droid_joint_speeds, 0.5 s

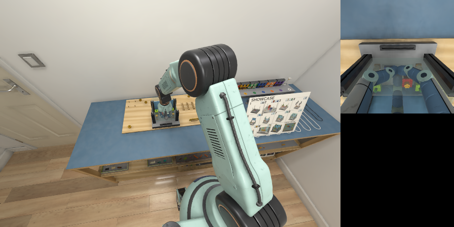R joints -19 40 97 -4 36 -37, 511 173 114, 5 -1 -100, 51 86 2, 0, tips 0 -5 146, 6 4 146, -9 6 146. Torso joints 321. Base. Head -7 53. Camera 42 200 764, 60 -8 -80, -13 -99 0

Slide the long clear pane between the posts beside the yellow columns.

[0.01, 0.02, -0.01, 0.00, -0.01, 0.00, 0.99, 0.000, -0.036, 0.019, 0.040, 0.024, 0.028, -0.045, 0.027, 0.029, 0.000, 0.000, 0.000, 0.000, 0.00, 0.00]
